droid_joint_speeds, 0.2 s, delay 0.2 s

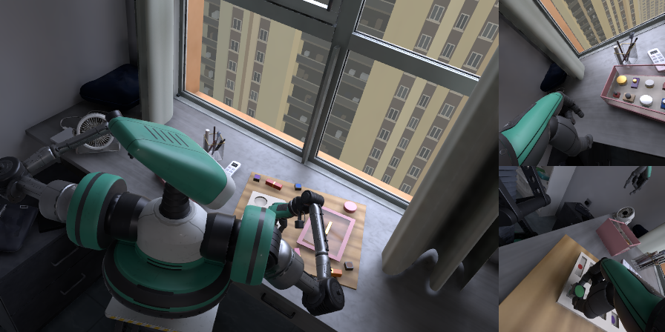R joints 7 46 -1 110 81 -88 -64, 386 -260 847, 0 -1 -100, 12 99 -1, 11, tips 15 28 124, 15 65 126, 7 44 66, -10 41 59, -22 41 53. L joints 49 76 -34 130 58 -84 56, 453 282 1030, 0 -1 -100, -99 -17 0, 23, tips 15 -21 124, 15 -73 126, 7 -44 74, -10 -40 66, -22 -39 60. Torso joints 269. Base. Camera -625 -201 2046, 74 5 -67, 18 -98 13

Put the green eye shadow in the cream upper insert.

[-0.03, -0.02, -0.02, -0.04, -0.01, 0.03, -0.07, 1.00, 0.000, 0.000, 0.000, 0.000, 0.000, 0.000, 0.000, 0.000, 0.000, 0.000, 0.000, 0.000, 0.000, 0.000, 0.000, 0.00, 0.00, 0.00, 0.00, 0.00, 0.00, 0.00, 0.75, 0.000, 0.000, 0.000, 0.000, 0.000, 0.000, 0.000, 0.000, 0.000, 0.000, 0.000, 0.000, 0.000, 0.000, 0.000, 0.000, 0.000, 0.000, 0.00]
